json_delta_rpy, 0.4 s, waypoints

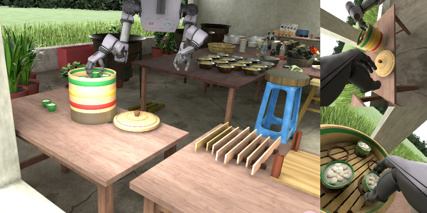R 483 -400 254, 0 0 -100, 50 -87 0, 58, tips 14 9 125, 24 81 126, 5 82 126, -12 42 56, -28 39 51. L 536 130 321, 35 0 -94, 0 100 -1, 32, tips 15 -23 124, 23 -70 125, 5 -70 126, -11 -40 66, -27 -37 59. Base. Camera 2255 -88 711, -94 5 -35, 4 100 5

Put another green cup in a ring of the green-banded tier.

{"right": {"position": {"x": -0.2, "y": 0.3, "z": 55.9}, "grip": 0.85, "thumb": {"thumb_x": 0.5, "thumb_y": -11.2, "thumb_z": 0.1}, "index": {"index_x": 1.3, "index_y": 12.9, "index_z": 0.1}, "middle": {"middle_x": 0.0, "middle_y": 12.8, "middle_z": 0.0}, "ring": {"ring_x": 0.1, "ring_y": -2.0, "ring_z": 8.9}, "little": {"little_x": 0.2, "little_y": -1.9, "little_z": 7.3}}, "left": {"grip": 0.33, "thumb": {"thumb_x": 0.3, "thumb_y": -0.4, "thumb_z": -0.1}, "index": {"index_x": 0.2, "index_y": 0.0, "index_z": 0.0}, "middle": {"middle_x": 0.0, "middle_y": 0.5, "middle_z": 0.0}, "ring": {"ring_x": 0.0, "ring_y": 0.0, "ring_z": 0.1}, "little": {"little_x": -0.3, "little_y": 0.1, "little_z": -0.6}}}
